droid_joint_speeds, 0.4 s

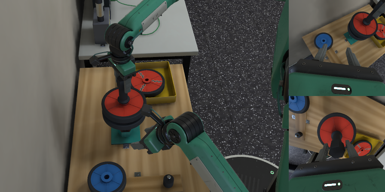R joints 89 -5 -100 65 -86 81 17, 615 138 284, -1 -1 -100, 79 -61 0, 52. L joints -12 49 11 138 -131 75 13, 468 350 298, 63 -21 -75, -31 -95 0, 58. Torso joints 764. Camera 266 918 1125, 22 -65 -73, -94 -33 0

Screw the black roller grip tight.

[-0.01, 0.01, 0.02, 0.03, -0.05, 0.01, -1.98, 0.53, 0.00, 0.00, 0.00, 0.00, 0.00, 0.00, 0.00, 0.47, 0.000]
